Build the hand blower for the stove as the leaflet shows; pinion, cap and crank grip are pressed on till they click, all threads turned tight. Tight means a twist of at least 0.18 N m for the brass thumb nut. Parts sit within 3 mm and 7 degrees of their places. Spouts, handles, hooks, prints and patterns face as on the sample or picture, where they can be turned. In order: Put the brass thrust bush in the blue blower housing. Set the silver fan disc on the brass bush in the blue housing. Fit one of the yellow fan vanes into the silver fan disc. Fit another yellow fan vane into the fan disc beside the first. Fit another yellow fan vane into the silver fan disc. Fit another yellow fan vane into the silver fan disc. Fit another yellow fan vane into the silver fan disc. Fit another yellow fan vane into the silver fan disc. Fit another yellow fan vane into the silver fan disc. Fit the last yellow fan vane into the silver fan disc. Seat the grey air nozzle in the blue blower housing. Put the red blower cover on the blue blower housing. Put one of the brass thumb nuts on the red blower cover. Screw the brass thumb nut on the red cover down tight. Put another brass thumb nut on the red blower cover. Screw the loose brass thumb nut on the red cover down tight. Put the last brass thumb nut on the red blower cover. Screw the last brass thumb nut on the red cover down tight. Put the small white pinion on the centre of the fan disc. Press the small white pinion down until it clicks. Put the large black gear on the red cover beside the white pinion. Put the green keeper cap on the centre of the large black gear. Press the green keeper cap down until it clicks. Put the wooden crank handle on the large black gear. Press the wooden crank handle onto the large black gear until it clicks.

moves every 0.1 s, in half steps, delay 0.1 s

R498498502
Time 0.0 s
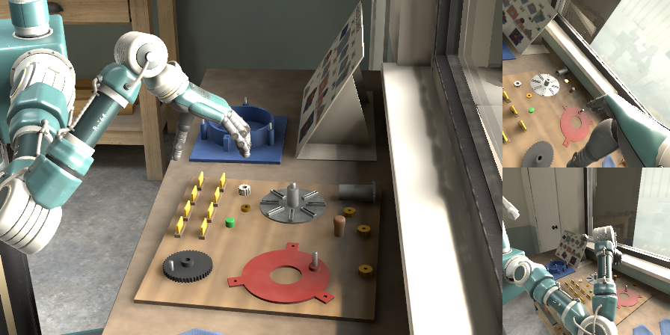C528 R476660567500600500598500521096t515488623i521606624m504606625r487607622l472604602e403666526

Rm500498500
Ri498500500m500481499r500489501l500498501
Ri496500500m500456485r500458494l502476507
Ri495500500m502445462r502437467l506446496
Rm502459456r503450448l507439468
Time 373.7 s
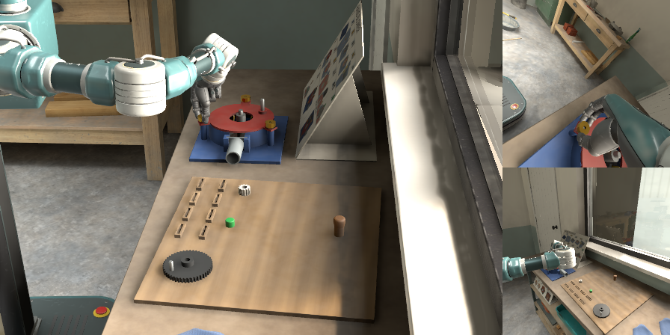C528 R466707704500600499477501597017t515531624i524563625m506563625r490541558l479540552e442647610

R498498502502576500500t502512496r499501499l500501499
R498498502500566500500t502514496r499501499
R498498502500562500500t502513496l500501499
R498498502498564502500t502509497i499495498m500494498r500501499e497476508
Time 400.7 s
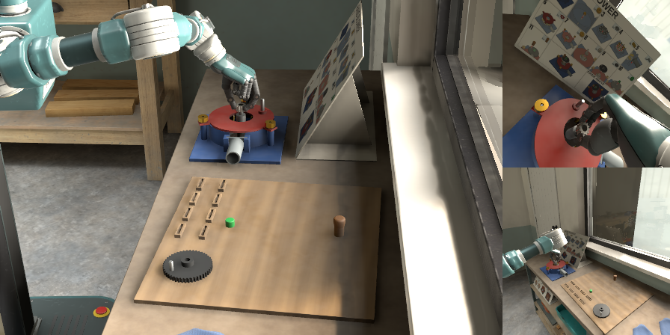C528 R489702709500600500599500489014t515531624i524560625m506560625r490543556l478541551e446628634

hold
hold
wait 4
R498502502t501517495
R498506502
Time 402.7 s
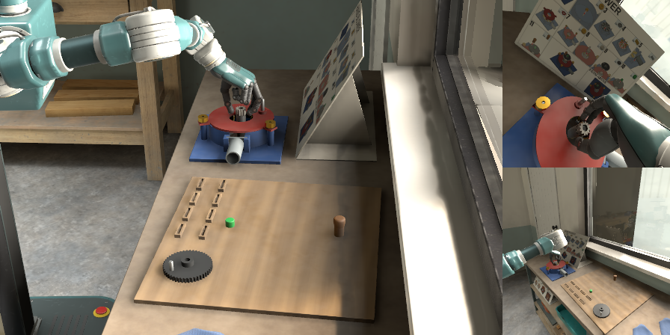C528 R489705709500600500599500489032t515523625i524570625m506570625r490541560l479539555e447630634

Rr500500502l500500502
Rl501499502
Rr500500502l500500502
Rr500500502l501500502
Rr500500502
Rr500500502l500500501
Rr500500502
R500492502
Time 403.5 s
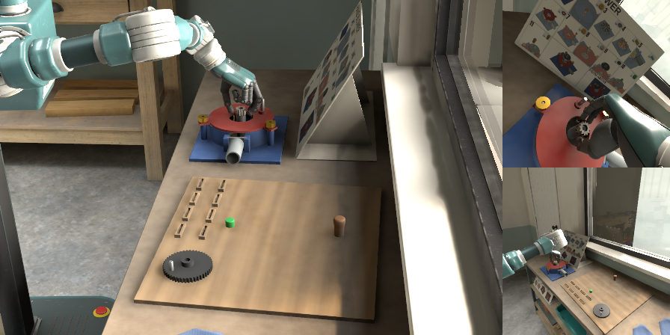C528 R489705709500600500599500489033t515523625i524570625m506570625r490541565l479539559e447630634

R498484502t500504500i500497500m500497500
R498472502t500506500i500495500m500495500
R496466502i500495500m500495500
R496470502498500500500t500505500i500494500m500495500e494478500
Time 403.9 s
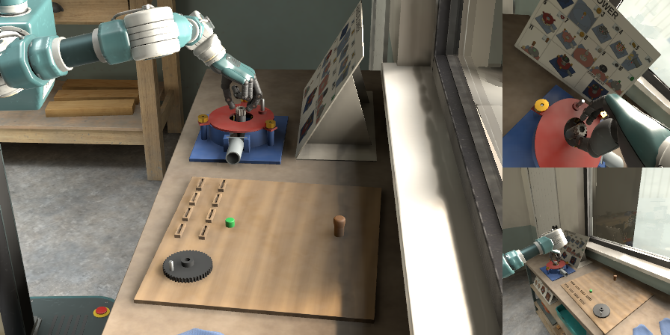C528 R489701709501600500599500489025t515527625i524567626m506567625r490541566l478539559e446629634

R494482504498500498500t500505500i500494500m500495500
R494492504t500505500i500494500m500495500
Rt500505500i500494500m500495500
Rt500505500i500494500m500495500
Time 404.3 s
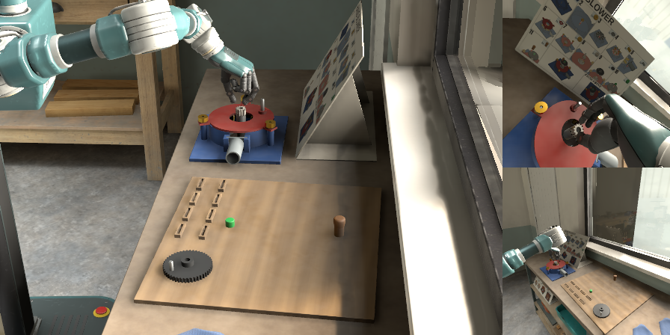C528 R488697709501600499599499489012t515533625i524560626m506561625r490541566l478539559e445625634

Rt500505500i500494500m500495500
Rt500505500i500494500m500495500
Rt500505500m500495500
Rt500503499i499498499m500499499
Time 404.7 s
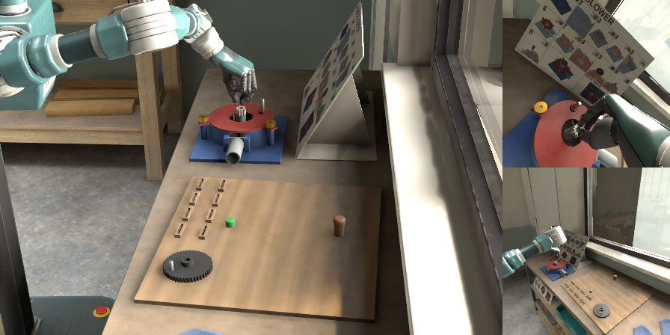C528 R488697709501600500599499489000t515539625i524553626m506555626r490541566l478539559e445625634

Rt500507498i499496499m500497499r500500499
Rt501512496i498494498m499494498r500500497l501501498
Rt502517493i498491496m499491496l501501497
Rt501508497i499495498m500496498r500500497
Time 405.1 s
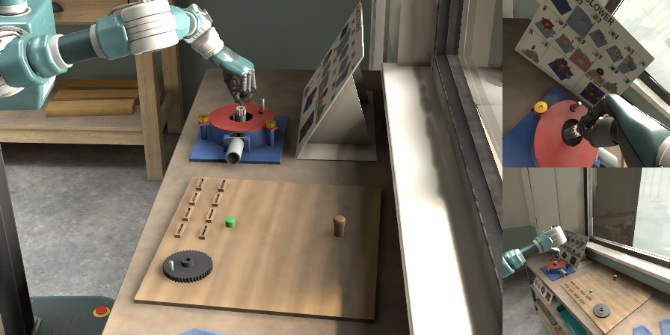C528 R488697709501600500599499489000t515543624i524550626m506551625r490541564l479539558e445625634

Rt501502499i499498499m500499499r500500497l501501498
Rr500500497l500500498
R498500502i499498499r500501497l500500498
R498508502m500499500r500501499l500500499
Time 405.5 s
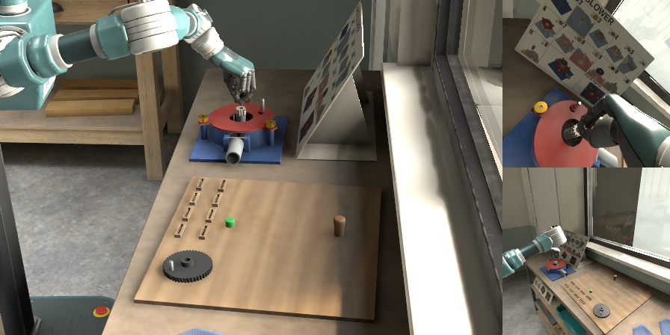C528 R488697709501600500599499489000t515542624i524551625m506551624r490541561l479540555e445625634

R498518504
R498528504
R498530502
R498530500
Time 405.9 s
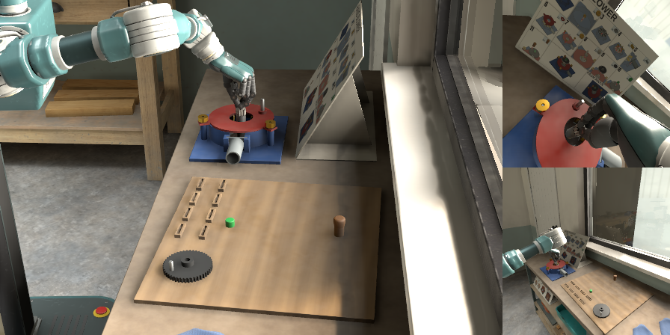C528 R488701710502600500599498489000t515542624i524550625m506551625r490542560l479540554e446627635

R496538500t501509497i499495498m500497498
R496542500t502515494i498493497m500494497r500500499l500501499
R498546500t502517494i498492497r500501498l500501498
Rr500501497
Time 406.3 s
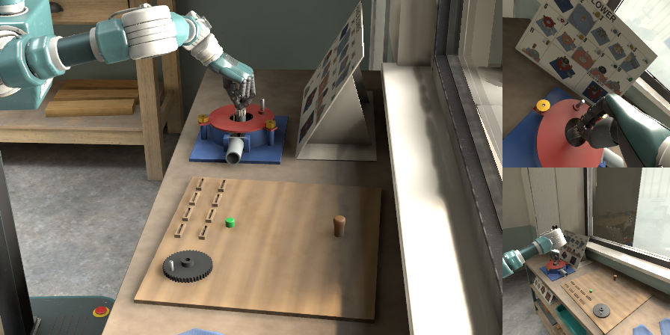C528 R488701710503600501599497489000t515542624i524550625m506550624r490542560l478541554e446629635

Rt502516494l500501498
R498546498r500501498
hold
R498544498
R498536498
R498524498
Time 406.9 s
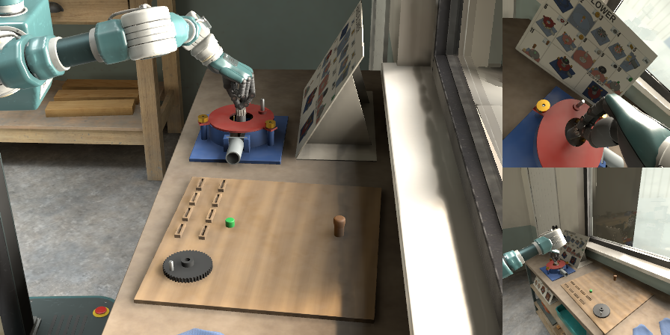C528 R488701710503600501599497489000t515543624i524549625m507550624r490543556l478542551e446629635

R498506498e498492502
R498488500
R496478502l500500499
R494474502i497493497
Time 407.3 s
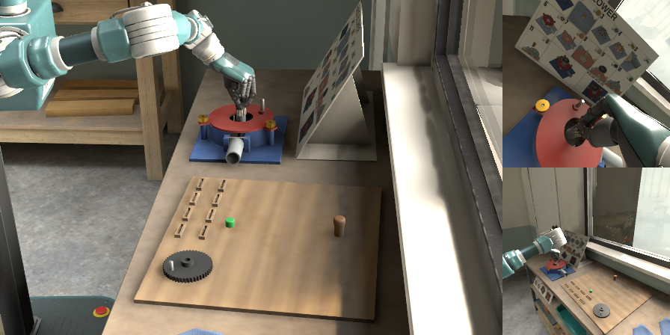C528 R489701710501600500599499489000t515544623i524549625m507550624r490543556l478542551e446628635

R494482500
hold
hold
hold
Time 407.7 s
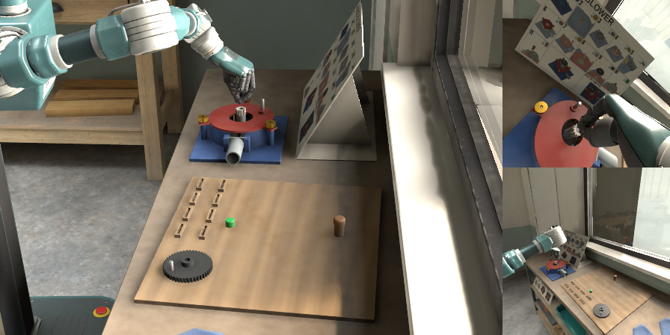C528 R488697709501600500599499489000t515544623i524550625m507550624r490543556l478542551e445626634

hold
Rt501511496i498494498m499496498r499501498
Rt501502499i500498499m499500500l500501499
Rt501501499i500499499m499501500r500499501l501500501
Rr500498503l501499503
Rr500498504
R498500500498498500500t500501499i499499500r500499502
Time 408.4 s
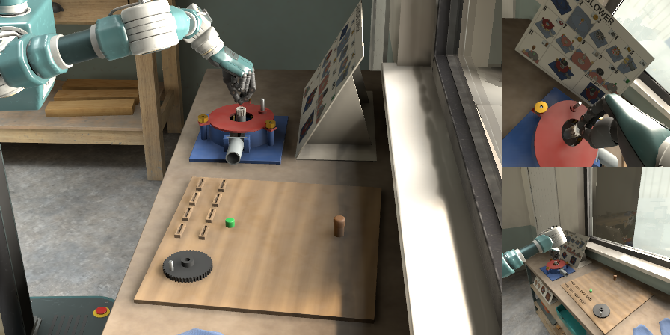C528 R488697709501600499599499489000t515543623i524551625m506551625r490543557l478542551e445626634

R496498494498496500500t500496501i500504501m500505501r500500502l501499502
R495496482500492500500t500485501i501513501m501514501r500498503l501498503
R491494461500486500500t500479501i501520500m501520501r500499507l500499502
R488492441500478500500i500517499l500500502e479492422
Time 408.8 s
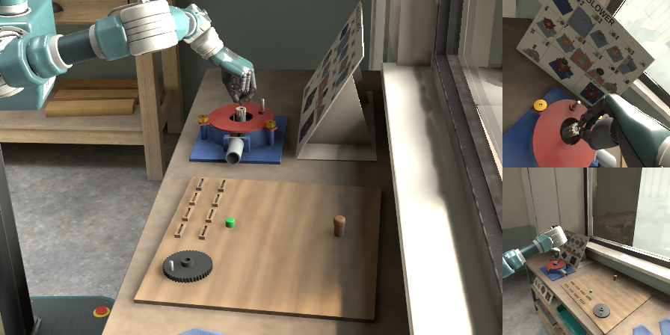C528 R488697708501600499600499492003t515538624i524555626m506557625r490541560l479540555e445625632

R484490419500468500500i499510499r500501503l500500502e465494393
R483490403500462500500r500500501e451500372
R479492390500458500500l500500502e435508365
R479494390500456498500e423512368
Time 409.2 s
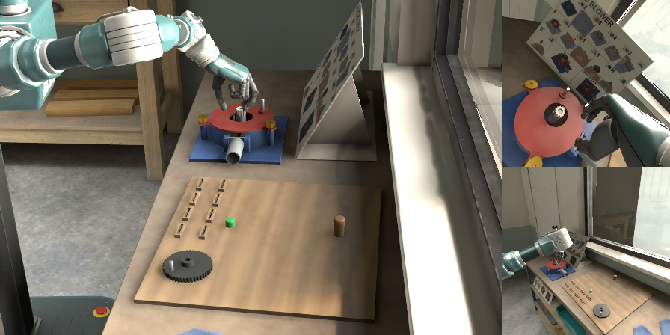C528 R485695692501600499599499512036t515522624i524572625m507572626r490541565l478539557e438624612

R479494390500456500500l500500502e414518378
R479494390500458500500l501500501e407522389
R479496390500458500500e403526401
R479498390500456500500e402532413
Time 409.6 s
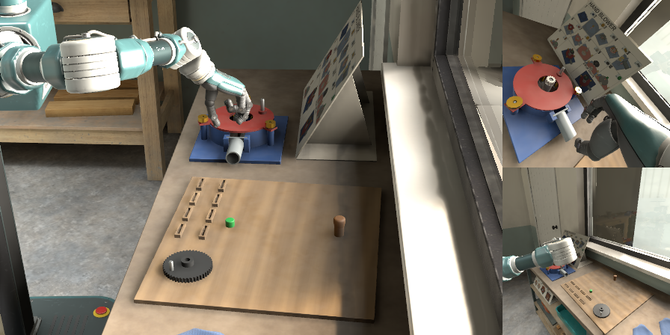C528 R481694669502600500591499541037t515521624i524572625m507572626r490540566l478539559e421627587

R480502388500456500500e405538427
R482504388500456498500e410542440
R479506390500456498500
R479508390498454500500
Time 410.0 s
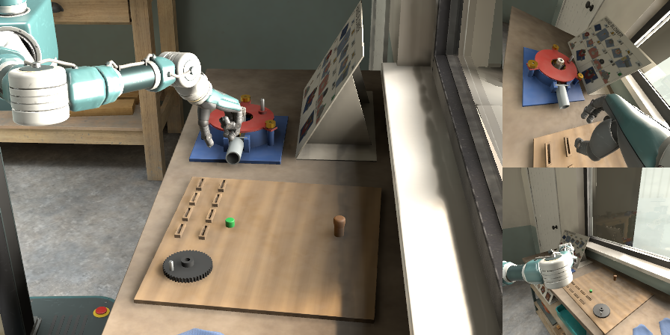C528 R477695646502600501575498566037t515521624i524572625m507572626r490540566l479540559e402635571

R479510390498454500500
R479514390498456500500
R479516392500456500500
R479518392500456500500
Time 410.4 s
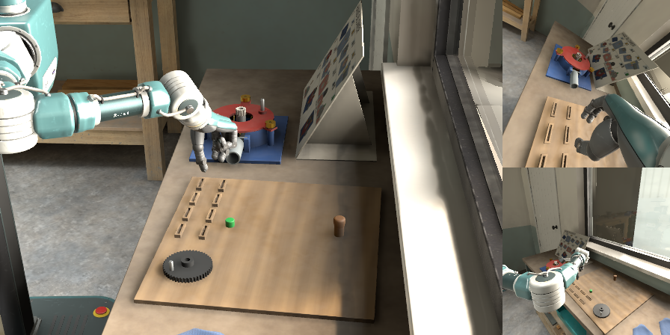C528 R473697623502600501551498586037t515521624i524572625m507572626r490540566l479540559e389643565

R479520392498456498500e490508497
R479522392498456498500e502504500
R481522392498456500500e514500505
R481524394498456500500
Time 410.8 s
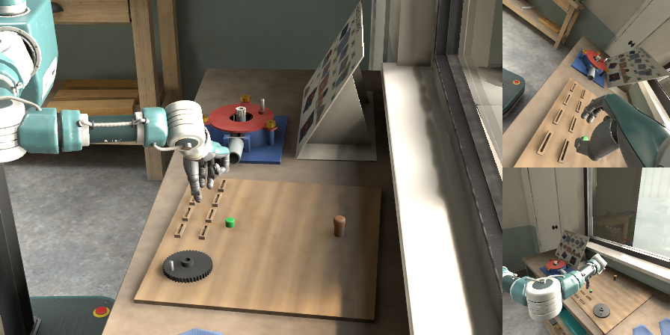C528 R469701600502600502523498597037t515521624i524572625m507572626r490540566l479540559e386645564

R481526394498458500500
R481526398498460500500
R484524411498464500500
R487520429498470500500
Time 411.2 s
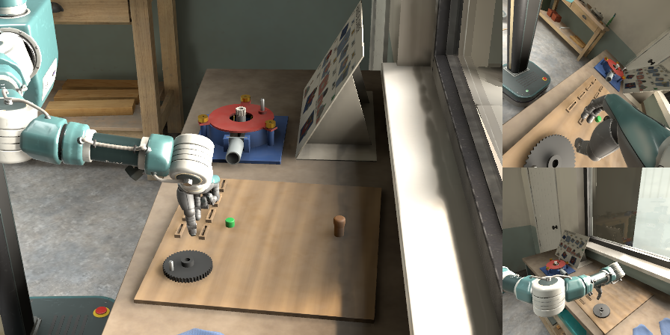C528 R465707578501600503494497600037t515521624i524572625m507572626r490540566l479540559e391646566

R489514451496478500500
R492508469496486500500
R495502486498492500500
hold
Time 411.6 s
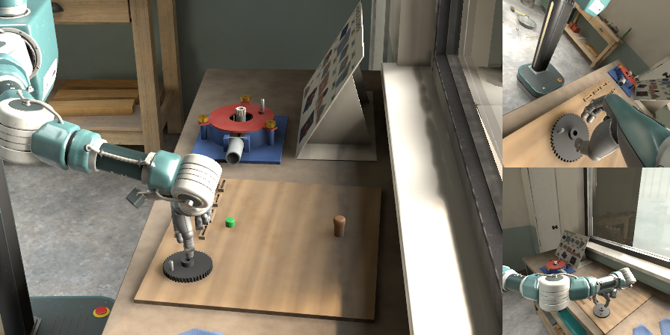C528 R463710566501600502477498597037t515521624i524572625m507572626r490540566l479540559e397647567

hold
hold
hold
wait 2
R498506504498500502500
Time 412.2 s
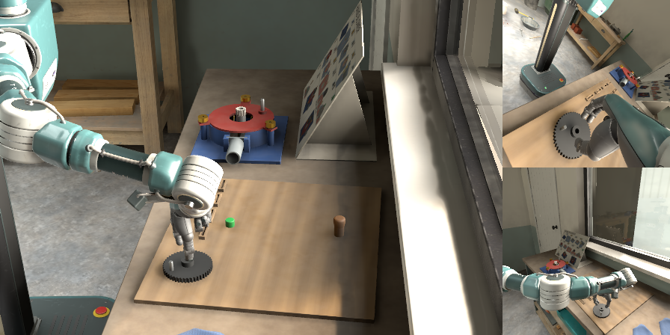C528 R463710566501600502476498597037t515521624i524572625m507572626r490540566l479540559e397648568

R498516504496500502500e510498505
R498526504496500502500
R498528502496502502500t500502500i500498500m500496499
R498524502t500505500i500496500m500494499
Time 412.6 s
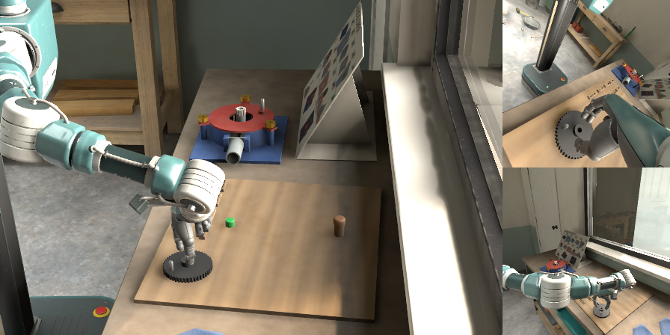C528 R463714566500600500476500597036t515521624i524572625m507572626r490540566l479540559e398647568

R498514502i500496500m500495500
R498504504t500504500i500496500m500496500
Rt500503500i500496500m500496500
Rt500504500i500496500m500495500
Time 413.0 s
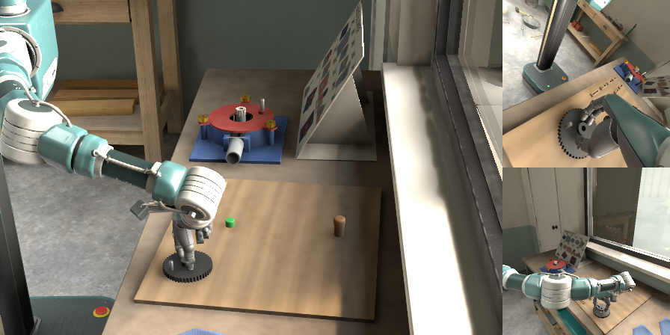C528 R463717566499600499477501597026t515526624i524567625m507566625r490540566l479540559e399648568

Rt500504500i500496500m500496500
Rt500504500i500496500m500501500
Rt500499500i500496500
Ri500496500m500501500
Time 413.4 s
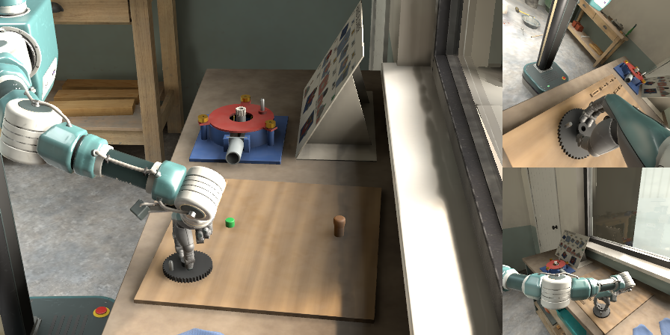C528 R463716566499600499477501597019t515529624i524563625m507564625r490540566l479540559e399648568

Rt500503500i499499500m500498500
Rt500509498i499498499m499495499r500500498l500500499
Rt501514497i499496498m499494498r500500497l500500497
Ri499494498m500494498
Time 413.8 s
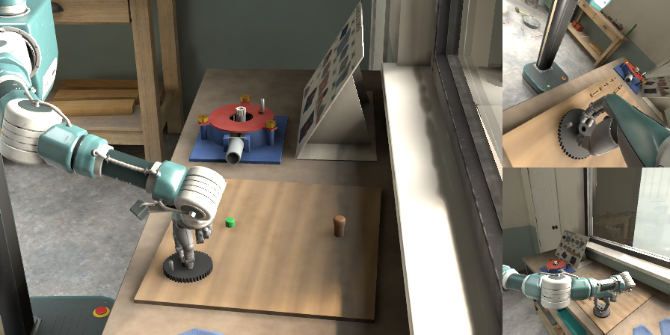C528 R463717566499600499477501597017t515530624i524562625m506563625r490540565l479540558e399648568

Rt501512497i499493498m500493498r500500497l501501498
Rt500508498i499495499m500495498r500500497l501501498
Rl501501498
Rr500500497l500500498
Rl500500498
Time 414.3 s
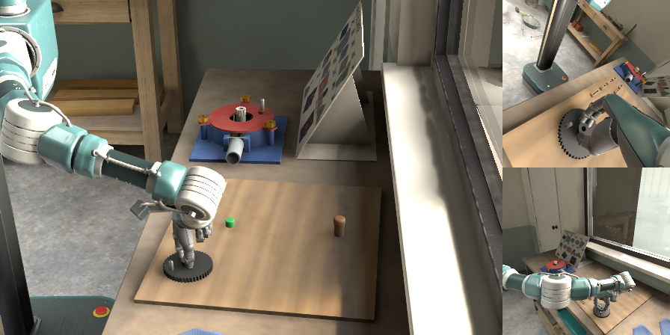C528 R463717566499600499477501597016t515531624i523561625m506562625r490540560l479541554e399648568

R498494504
R499486508500502500500r500501498l500501498
R502478522500508498500
R507472539500514498500
R512468559500524500500r500501498l500500499
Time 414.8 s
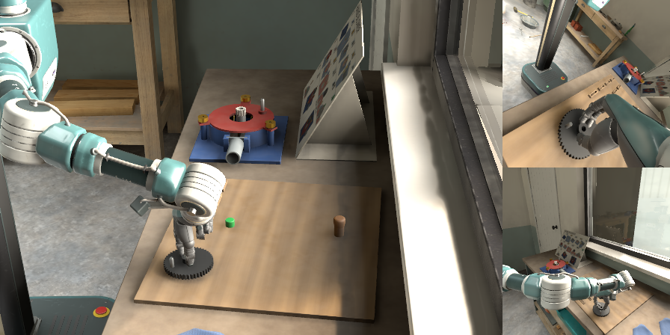C528 R463715567499600499479501598016t515530624i523561625m506562625r490541558l478541552e398648568

R519466577500532500500t501511497i499495498m500495498
R521470596500540500500t501512497i499494498m500494498r499501499e474486492
R525472606502546500500t501514496i499493498r499502499
R525472610502548500500m500493497
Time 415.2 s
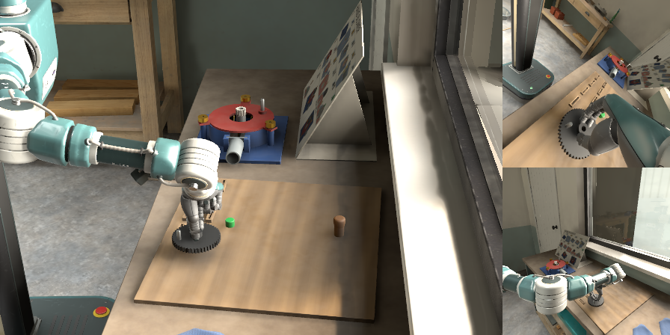C528 R467709582499600499500501600016t515531624i523561625m506562625r490542556l478541551e392646566

R527474610500548500500t501513496
R527474610500548500500
R526474612500548500500
R526474612500546498500e518482507
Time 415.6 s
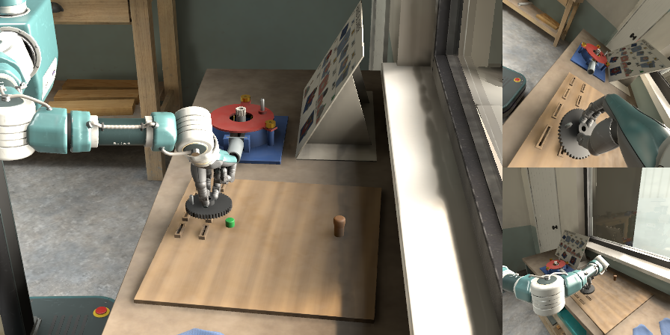C528 R473704604498600499533502594016t515531624i524561625m506562625r490543556l478541551e390644565

R526474612500546498500e527472512
R527474610502548500500e539466519
R526476612502548500500
R526478612500548500500
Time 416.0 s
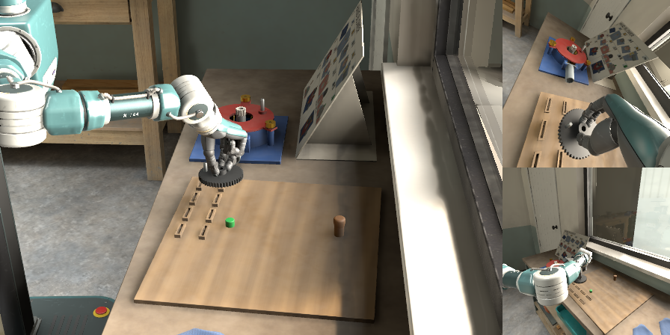C528 R479699626499600499562501579016t515531624i524561625m507562625r490543556l478541551e396639568

R526480612500548500500
R526482612500550500500
R526484612500550500500e583450572
R526486612500550500500e584450584
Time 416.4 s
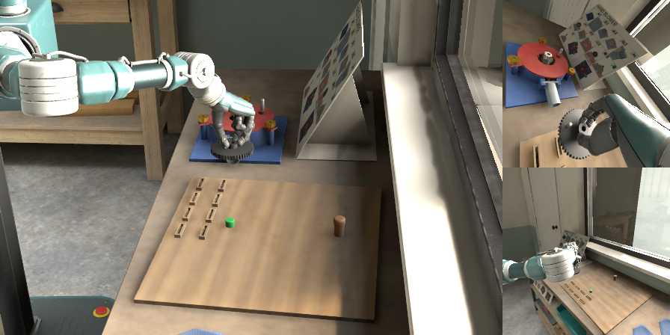C528 R485695649498600500584501554016t515531624i524561625m507562625r490543556l478541551e410630577

R526488612502550500500e584458596
R526490612502550500500e583468608
R526490612500548500500e578476618
R526490614500548500500e571480627
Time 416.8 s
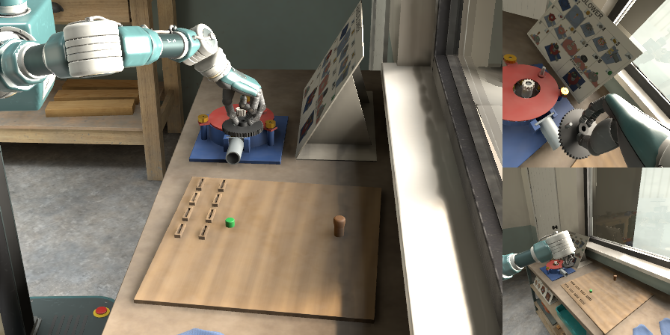C528 R491693671499600501597501522016t515531624i524561625m507562625r490543556l478541551e427620597

R526490612500548500500e561486635
R526492612500550500500e551494640
R525498610500548500500e542506643
R521502600498542500500
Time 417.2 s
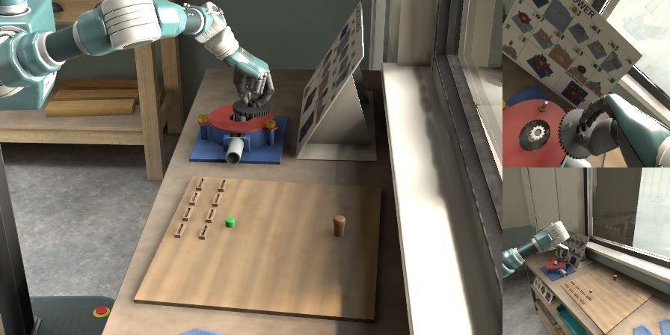C528 R497691694499600501599502488016t515531624i524561625m507562625r490543556l478541551e440617624

R518504585498536498500
R514506565500528498500
R509506547500520498500
R504504524500510500500
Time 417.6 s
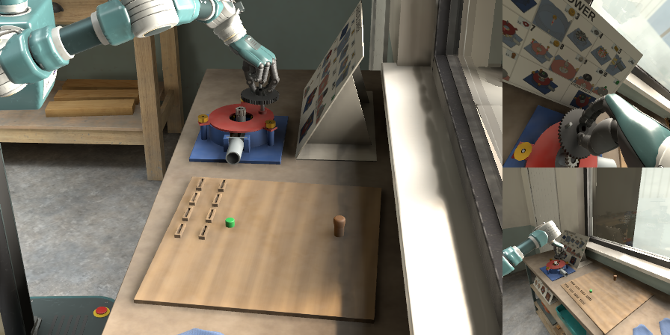C528 R501692712499600501593501463016t515531624i524561625m507562625r490543556l478541551e445620648

R499500510500504500500
hold
hold
hold
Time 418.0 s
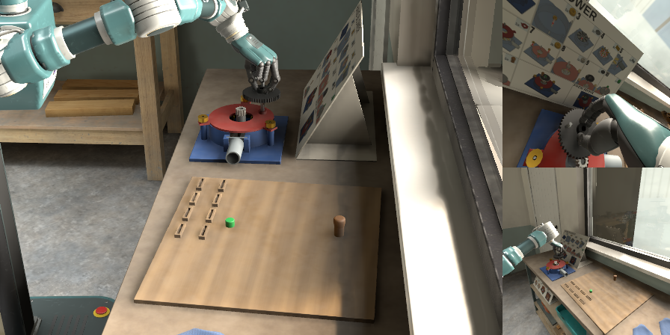C528 R502693715499600501591501458016t515531624i524561625m507562625r490543556l478541551e445622652

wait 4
R500500498500500496500
R500504498500502494500
R498506498500502494500
R498506500
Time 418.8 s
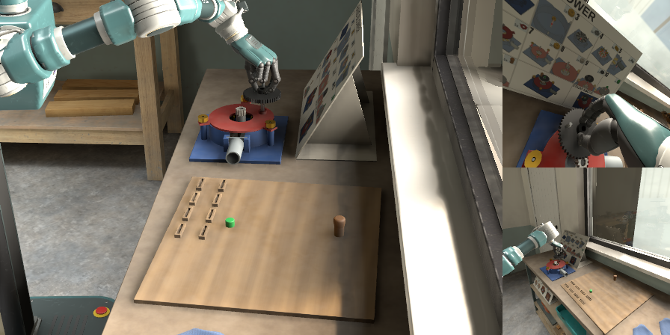C528 R503693715501600501591499458016t515531624i524561625m507562625r490543556l478541551e445622652

R498506500
R498506500
R498508502
R498508502
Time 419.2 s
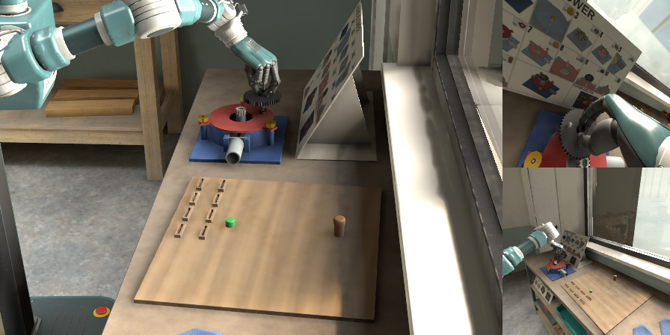C528 R503694715503600501590498457016t515531624i524561625m507562625r490543556l478541551e445623652

hold
hold
hold
hold
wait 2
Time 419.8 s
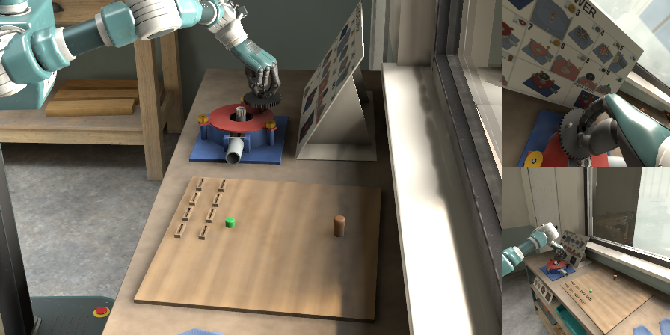C528 R503696715503600501590498457016t515531624i524561625m507562625r490543556l478541551e445623652

hold
R498506500
R498514500
R498526500
R498528502e510536497
R498524502e511538493
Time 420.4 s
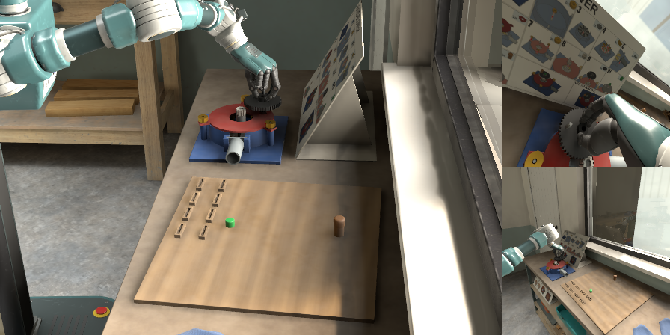C528 R503698715503600501590498457016t515531624i524561625m507562625r490543556l478541551e446625652

R498514500t501510497i499496498m499495498e509532493
R498504500t500503499i500499499m500498499e504516498
Rt500499500i500501500m500501500e500504498
Rt500499500i500501500
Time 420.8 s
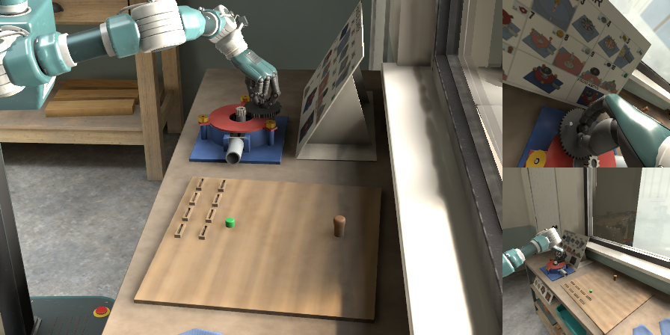C528 R503702715503600501590498457017t515530624i524561625m506562625r490543556l478541551e448631651

Rt500499500i500502500m500502500
Rt500498500i500502500m500502500
Rt500494500i500507500m500506500r500499501l500499501
Rr500499502
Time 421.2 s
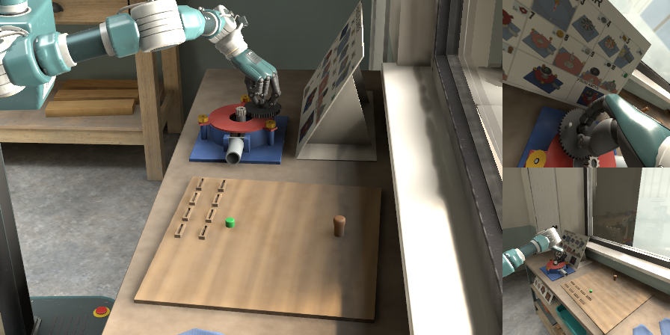C528 R503702715503600501590498457021t515528624i524563625m506565625r490543556l478541551e447630651

Rt500497500i500505500m500504500r500498506l501498505
Rr500499504l501499504
Rr500499506l501498504
Rr500499505l501500504
